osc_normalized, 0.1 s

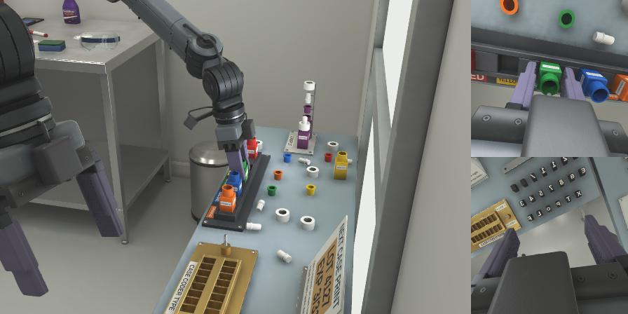R 380 -275 272, 34 0 -94, 0 -100 0, 94. L 251 315 47, 19 5 -98, 27 -96 1, 38. Base. Camera 713 -544 586, -43 78 -46, 87 49 1

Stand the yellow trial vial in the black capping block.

[0.000, 0.000, 0.000, 0.000, 0.000, 0.000, -1.00, 0.000, 0.000, 0.045, 0.000, 0.000, 0.000, 0.20, 0.000, 0.000, 0.000]
